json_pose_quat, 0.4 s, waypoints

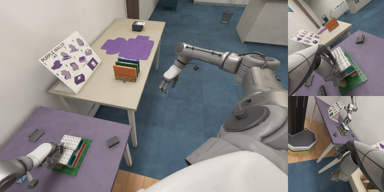R 541 -498 164, 0 0 -100, 0 100 0, 57, tips 13 14 134, 25 87 136, 7 88 135, -11 43 71. L 507 182 106, 5 -7 -100, -71 70 -8, 21, tips 16 -25 122, 17 -76 124, 7 -48 68, -11 -46 61. Base. Camera 121 -43 779, 55 -36 -75, -54 -84 0
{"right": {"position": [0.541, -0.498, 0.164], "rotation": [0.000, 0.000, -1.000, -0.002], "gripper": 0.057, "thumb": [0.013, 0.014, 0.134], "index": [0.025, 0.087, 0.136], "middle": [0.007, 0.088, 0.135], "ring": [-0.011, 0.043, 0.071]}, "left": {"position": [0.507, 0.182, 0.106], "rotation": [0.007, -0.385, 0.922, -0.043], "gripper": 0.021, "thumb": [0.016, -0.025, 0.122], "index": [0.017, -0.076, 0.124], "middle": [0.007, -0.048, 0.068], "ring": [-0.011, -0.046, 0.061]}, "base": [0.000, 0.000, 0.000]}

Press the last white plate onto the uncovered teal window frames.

{"right": {"position": [0.540, -0.498, 0.164]}, "left": {"position": [0.508, 0.180, 0.100], "rotation": [0.005, -0.381, 0.923, -0.042], "gripper": 0.006, "thumb": [0.017, -0.037, 0.119], "index": [0.019, -0.065, 0.120], "ring": [-0.011, -0.045, 0.061]}}
